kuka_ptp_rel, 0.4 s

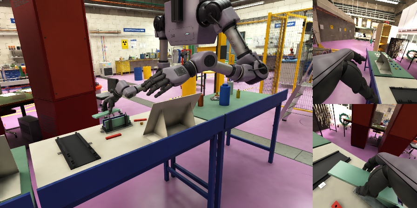R joints -7 4 85 -33 -54 97, 444 -374 162, 35 11 -93, 26 -96 -2, 49, tips 16 15 125, 23 78 125, 5 78 125, -12 43 56, -28 40 51. L joints -18 30 132 29 -41 52, 458 262 427, 40 -63 -66, -92 -32 -24, 96, tips 15 12 123, 26 -105 124, 5 -106 125, -16 -106 122, -40 -102 103. Torso joints 764. Base. Camera 858 853 569, -54 -79 -28, -82 58 -4

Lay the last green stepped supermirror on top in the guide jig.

R: PTP_REL {A1 0.08, A2 -0.06, A3 -0.06, A4 -0.04, A5 0.01, A6 0.00}
R: GRIP(33.8)
L: PTP_REL {A1 0.07, A2 0.10, A3 -0.05, A4 0.03, A5 0.03, A6 0.05}
SET_base({forward -55.4, left -27.3, turn_left 2.14})
